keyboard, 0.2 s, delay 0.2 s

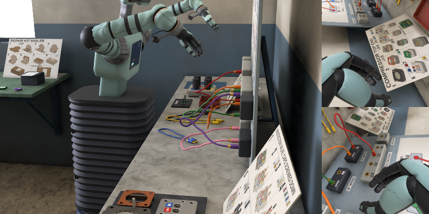R 133 274 1679, 52 79 -31, 52 0 86, 27, tips 13 20 104, 18 59 105, 3 59 105. L 313 274 2586, 61 79 9, -15 0 99, 28, tips 13 -19 105, 18 -59 105, 3 -60 105. Base. Camera 659, 0 28 96, 100 2 0

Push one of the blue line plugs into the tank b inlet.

R> a1 f12 w3 x4 thumb 0 -1 0 index 0 -1 0 middle 0 1 0
